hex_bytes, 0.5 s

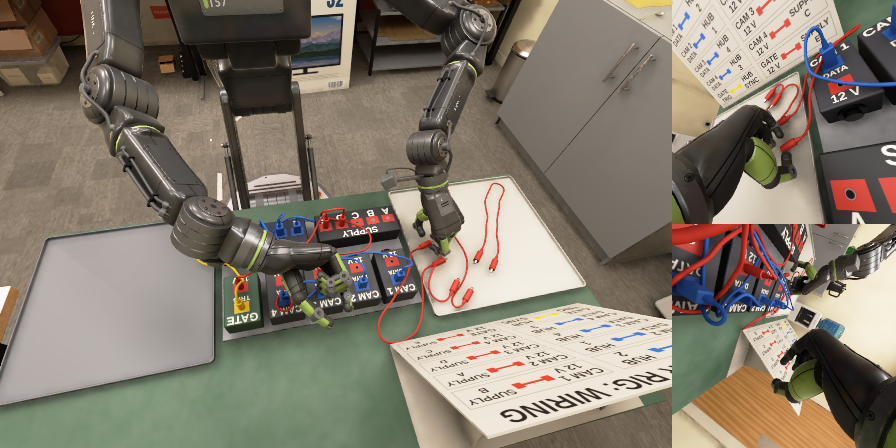R 23 460 157, 56 40 -73, 72 20 66, 13, tips 15 27 124, 15 67 125, 6 43 74, -10 41 66, -22 39 59. L 238 610 373, 0 100 0, -49 0 87, 13, tips 17 -27 106, 17 -67 108, 7 -43 74, -10 -40 66, -21 -39 60. Base. Camera 625, 4 82 56, 100 -5 0

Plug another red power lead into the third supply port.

800800800800800800DD48008008008008008008008008008008008008008008007F87FB8BA800800800DD0800800800800800800800800800800800800800800800800800800
